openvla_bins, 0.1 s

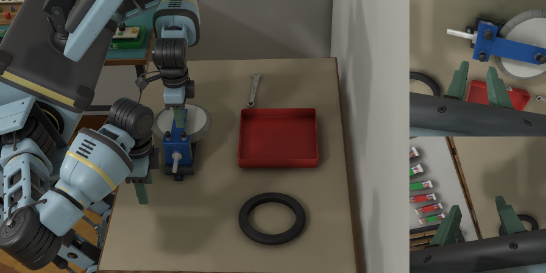R -133 117 1527, 8 75 66, 9 -67 74, 52. L -62 -47 1772, 9 75 66, 9 -66 74, 28. Base. Camera 1322, -9 -75 -66

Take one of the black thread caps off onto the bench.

128 128 128 128 128 128 121 129 136 140 128 128 128 65 128 128 128
